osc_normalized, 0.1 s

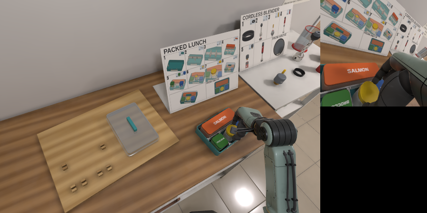R 493 27 960, 5 -1 -100, 96 -27 5, 32, tips 19 20 149, 20 89 150, 8 54 78, -13 50 69. Camera 142 408 1605, 58 -10 -80, -7 -99 8

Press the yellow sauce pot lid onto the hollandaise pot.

[0.001, 0.002, -0.027, 0.000, 0.000, 0.000, 0.71, 0.000, 0.000, 0.000, 0.000, 0.000, 0.000, 0.000, 0.000, 0.000, 0.000, 0.000, 0.000]
